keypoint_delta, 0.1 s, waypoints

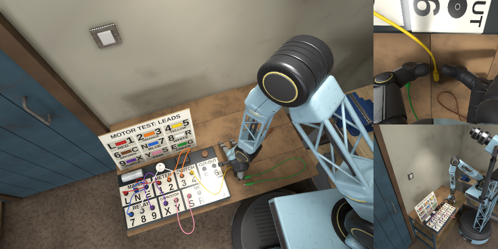R 159 1148 296, -9 100 1, -25 -4 97, 21, tips 0 -23 158, 30 124 157, 0 21 160, -30 125 157. Camera 1172, -6 91 42, 100 6 0

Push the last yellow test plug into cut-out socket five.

R503502500495500513501500487t500506500i500500500m500492500r500499500
